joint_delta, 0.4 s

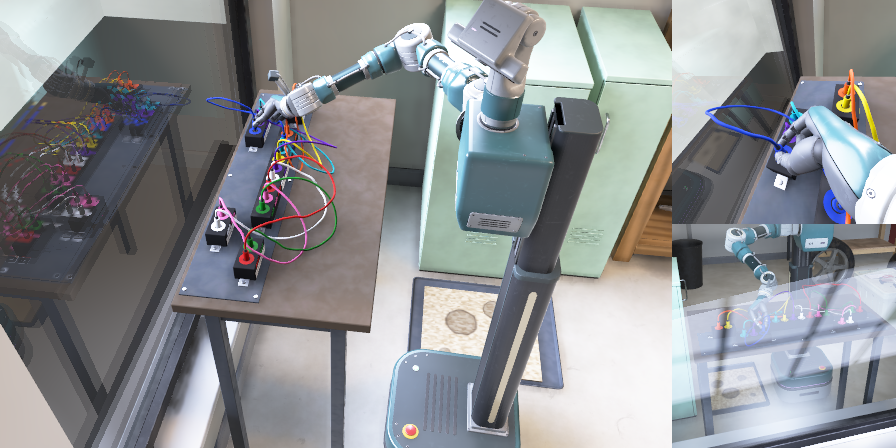R joints 83 62 -106 87 29 -53 159, 676 -421 78, 73 18 -66, 12 -98 -14, 0, tips 12 36 124, 16 57 126, 7 45 63, -10 43 55, -22 42 50. Torso joints 698. Base. Camera 196 1061 1120, 12 -72 -69, -99 -16 0

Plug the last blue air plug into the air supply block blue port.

R489495500491496509508499t506525490i505475489m500500500r500500500l500500500 B500500500
